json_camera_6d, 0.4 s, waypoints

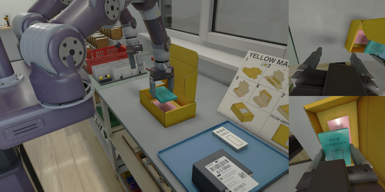R 81 -16 928, 5 89 46, 92 -22 32, 79. L -40 -154 1084, 17 95 28, 42 18 -89, 94. Base. Camera 1323, -6 -88 -48
{"right": {"position": [0.081, -0.016, 0.928], "rotation": [-0.389, -0.408, 0.826, 0.920, -0.224, 0.323], "gripper": 0.079}, "left": {"position": [-0.040, -0.154, 1.084], "rotation": [0.891, -0.270, 0.365, 0.420, 0.183, -0.889], "gripper": 0.094}, "base": [0.000, 0.000, 0.000]}

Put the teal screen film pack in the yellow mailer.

{"right": {"position": [0.097, -0.022, 0.948], "rotation": [-0.446, -0.405, 0.798, 0.893, -0.259, 0.367], "gripper": 0.069}, "left": {"position": [-0.040, -0.154, 1.083], "rotation": [0.891, -0.269, 0.366, 0.420, 0.183, -0.889], "gripper": 0.094}, "base": [0.000, 0.000, 0.000]}
